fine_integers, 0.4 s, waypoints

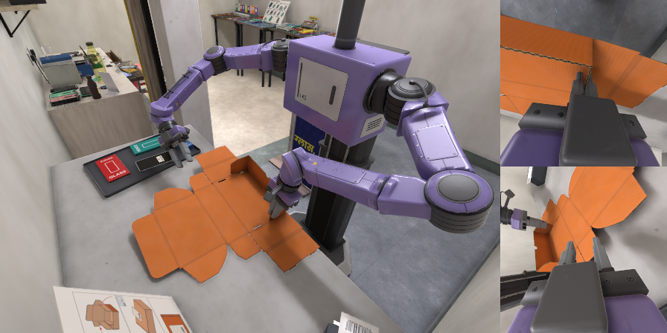R 543 -189 920, -1 82 -58, 75 -38 -55, 35. L 372 122 847, 18 -16 -97, -6 98 -17, 6. Base. Camera 724 529 1465, -42 -66 -63, -84 54 0
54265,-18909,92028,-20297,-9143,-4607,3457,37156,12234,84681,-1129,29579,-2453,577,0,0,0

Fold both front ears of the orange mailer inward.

55917,-18186,90528,-19619,-886,-4046,3457,35714,12208,84481,-1181,29569,-2917,0,-2,0,-4
